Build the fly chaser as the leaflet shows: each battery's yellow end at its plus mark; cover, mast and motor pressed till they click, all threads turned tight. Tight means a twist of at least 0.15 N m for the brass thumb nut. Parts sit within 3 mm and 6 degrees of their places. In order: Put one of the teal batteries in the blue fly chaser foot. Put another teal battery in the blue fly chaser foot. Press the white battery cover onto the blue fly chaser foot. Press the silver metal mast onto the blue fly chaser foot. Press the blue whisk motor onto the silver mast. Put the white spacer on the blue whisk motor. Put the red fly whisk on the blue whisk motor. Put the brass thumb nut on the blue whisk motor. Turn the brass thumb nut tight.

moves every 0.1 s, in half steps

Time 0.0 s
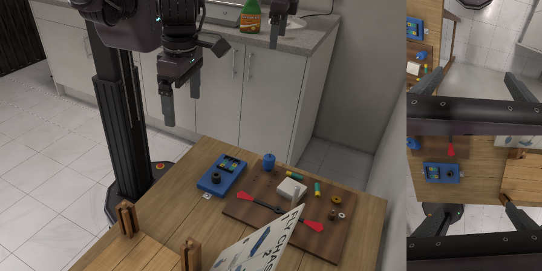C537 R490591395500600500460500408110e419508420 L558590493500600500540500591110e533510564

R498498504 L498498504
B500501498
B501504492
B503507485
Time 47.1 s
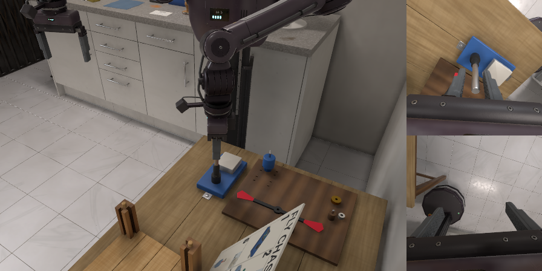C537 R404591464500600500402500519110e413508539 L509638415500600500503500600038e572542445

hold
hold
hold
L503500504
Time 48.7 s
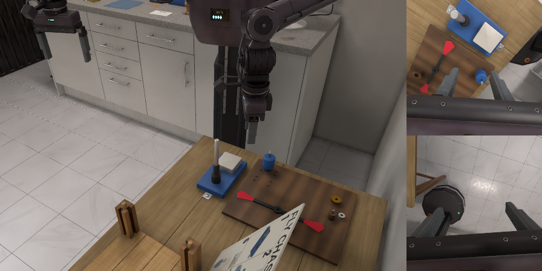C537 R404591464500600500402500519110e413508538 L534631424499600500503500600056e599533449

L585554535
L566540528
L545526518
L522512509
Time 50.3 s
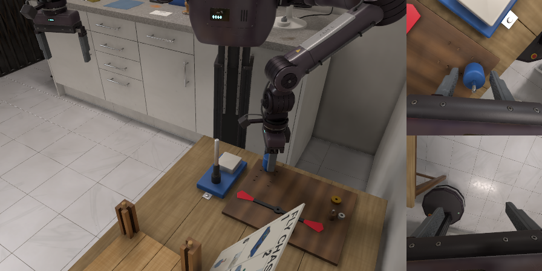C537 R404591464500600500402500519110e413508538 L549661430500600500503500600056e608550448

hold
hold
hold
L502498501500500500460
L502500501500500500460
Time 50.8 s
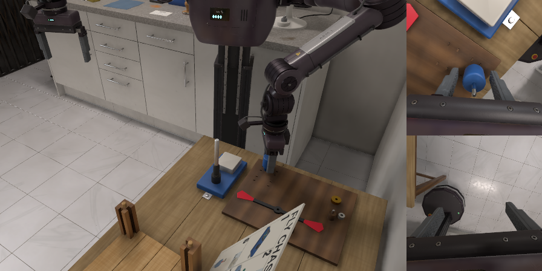C537 R404591464500600500402500519110e413508538 L549662430500600500503500600056e608550448

L502500501500500500460
hold
L503498504500500500460
L503498504500500500490
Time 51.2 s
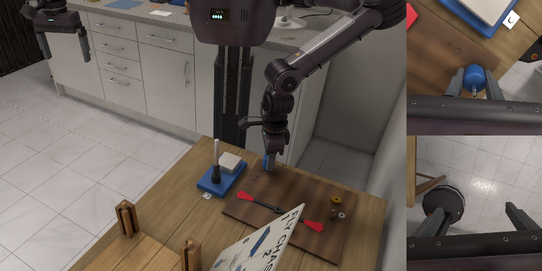C537 R404591464500600500402500519110e413507538 L549662430500600500503500600035e608551448

L502494501500500500490
L502478501500500500490
L500454500
L496422500
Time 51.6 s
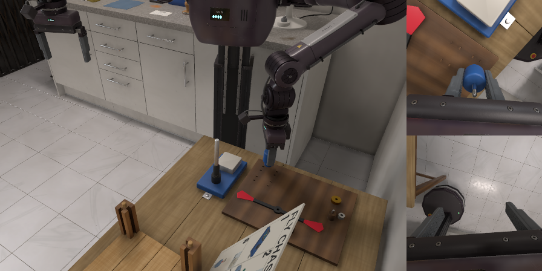C537 R404591464500600500402500519110e413507538 L549655430500600500503500600035e609548449

L487402498
L465402489
L441412480
L426420475500500500500
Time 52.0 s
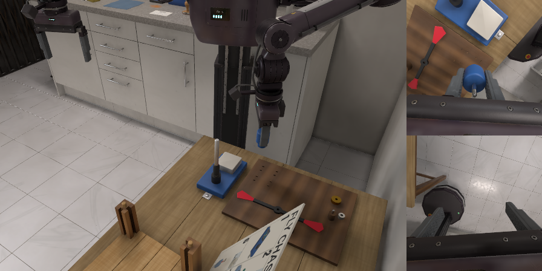C537 R404591464500600500402500519110e413507538 L539634427500600500503500600035e606539449

L420426472
L418430473e417452497
L418430473e409446504
L420430472e409458509
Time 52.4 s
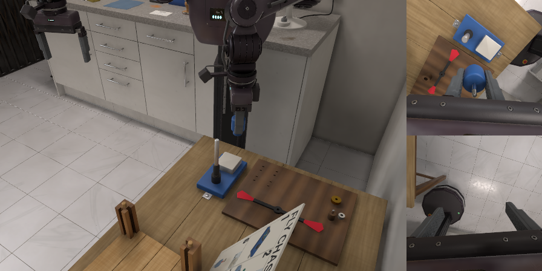C537 R404591464500600500402500519110e413508538 L521619420500600500503500600035e588529449

L424438474e411462514
L441466480e427476513
L464494487
L487504494
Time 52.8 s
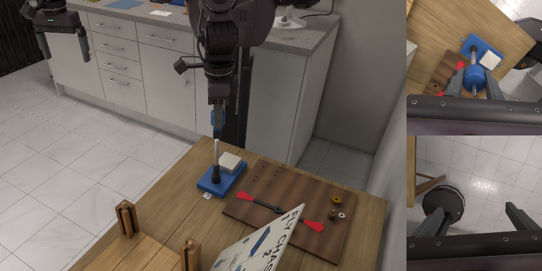C537 R404591464500600500402500519110e413508538 L509613416500600500503500600035e573523451

hold
L504500502
hold
hold
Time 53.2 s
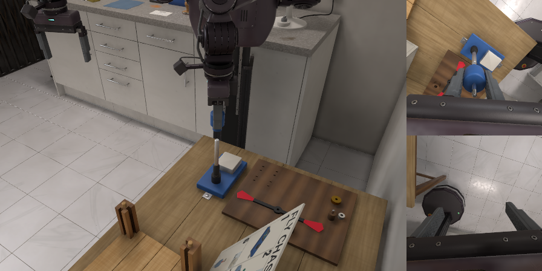C537 R404591464500600500402500519110e413508538 L509614416500600500503500600035e573524451

hold
L504514502
L504528502
L505532503
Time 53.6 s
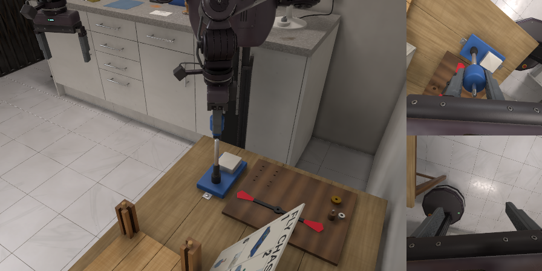C537 R404591464500600500402500519110e413508538 L509618416500600500503500600035e573525450

L504530502
L504522502
L503512504
L503508504
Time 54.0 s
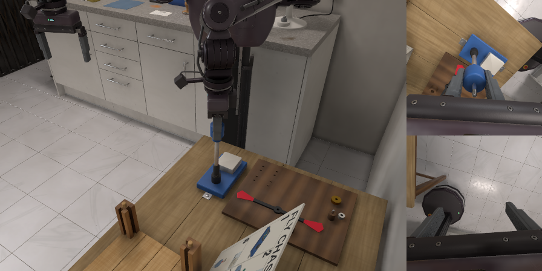C537 R404591464500600500402500519110e413508538 L509622416500600500503500600035e573528449

L504508502
L504506502
hold
hold
hold
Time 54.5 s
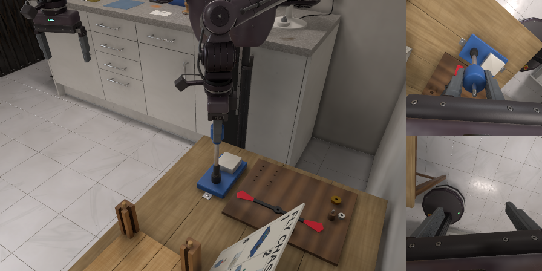C537 R404591464500600500402500519110e413508538 L509624416500600500503500600035e572529449

L501510503
L501522503
L504524502
L504520502
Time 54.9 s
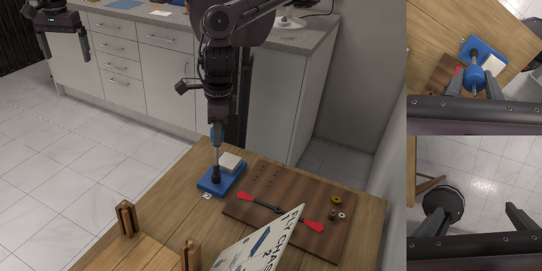C537 R404591464500600500402500519110e413508538 L509626416500600500503500600035e572530448

L502520501
L502518501
L502504501
L504492502
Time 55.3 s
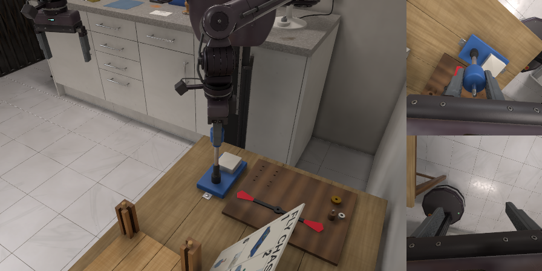C537 R404591464500600500402500519110e413508538 L509626416500600500503500600035e572531448

L503488504
hold
hold
hold
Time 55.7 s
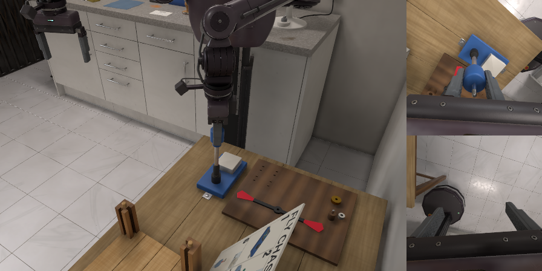C537 R404591464500600500402500519110e413508539 L509626416500600500503500600035e572530448

L501488503500500500513
hold
hold
hold
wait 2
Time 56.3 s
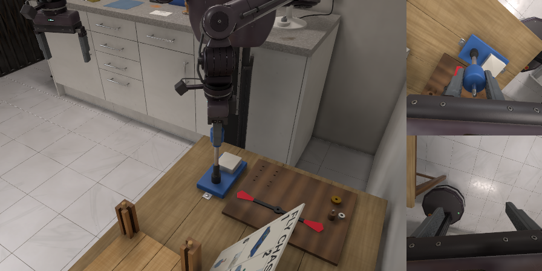C537 R404591464500600500402500519110e413508539 L509626416500600500503500600035e572530448

hold
hold
hold
hold
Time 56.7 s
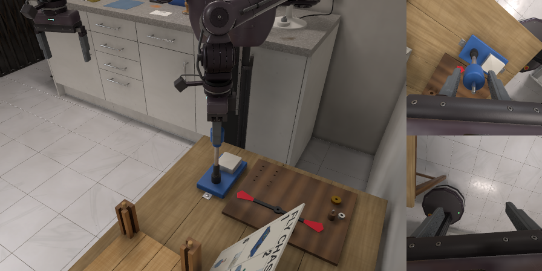C537 R404591464500600500402500519110e413508539 L509624416500600500503500600048e572529448

L504500500
L504476500
L503446504
L504418506
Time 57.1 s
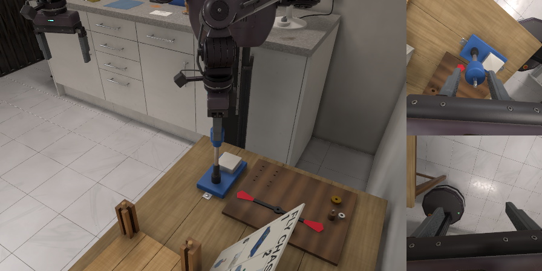C537 R404591464500600500402500519110e413508538 L509619416500600500503500600048e573527449

L510408503
L539438488500496500500
L573482474500490500500
L596530463502488501500
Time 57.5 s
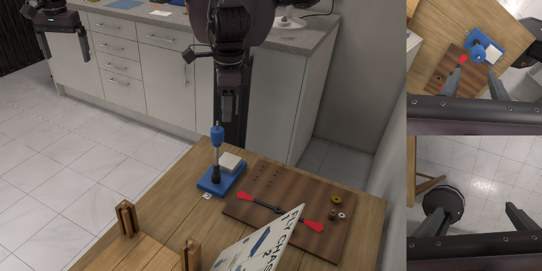C537 R404591464500600500402500519110e413508538 L517606413500600500500500600048e580520452

L602558461502488501500
L604570462500488500500
L603570464498488499500
L602568465498486499500
